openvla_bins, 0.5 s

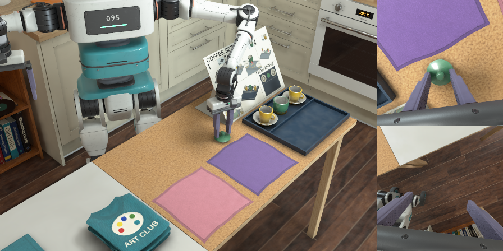R -592 -92 1530, -1 80 61, -96 16 -22, 128. L 135 26 1814, 0 80 60, -89 27 -36, 44. Base. Camera 1931, 1 -80 -61

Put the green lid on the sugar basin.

128 128 128 128 128 128 255 128 128 128 128 128 128 7 128 128 128
